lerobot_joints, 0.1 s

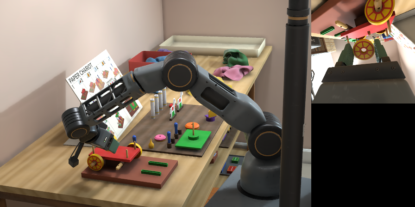R joints -27 43 79 -41 86 -42, 544 106 126, 0 -74 -67, 99 -9 10, 55. Torso joints 408. Base. Camera -351 1333 815, 47 -81 -35, -87 -48 -5
{"j1.pos": -26.9, "j2.pos": 42.7, "j3.pos": 79.1, "j4.pos": -41.5, "j5.pos": 86.3, "j6.pos": -41.9, "grip.pos": 59, "t1.pos": 408.3, "forward.pos": 0.0, "left.pos": 0.0, "turn_left.pos": 0.0}

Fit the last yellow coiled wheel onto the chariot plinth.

{"j1.pos": -33.0, "j2.pos": 46.7, "j3.pos": 80.0, "j4.pos": -45.9, "j5.pos": 88.5, "j6.pos": -39.4, "grip.pos": 53, "t1.pos": 408.3, "forward.pos": 0.0, "left.pos": 0.0, "turn_left.pos": 0.0}
